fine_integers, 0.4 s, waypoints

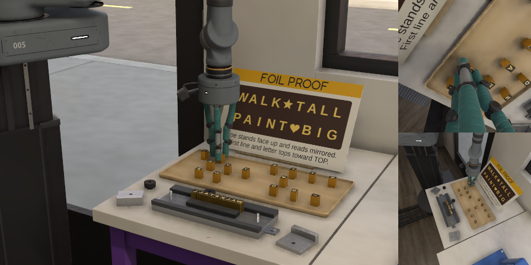R 214 432 29, 0 0 -100, 96 28 0, 20. Camera 1333 -431 587, -77 55 -34, 58 81 -1
21407,43229,2872,-18853,-25118,-54,2044

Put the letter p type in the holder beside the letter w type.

21724,42991,6245,-18853,-25131,-47,1660
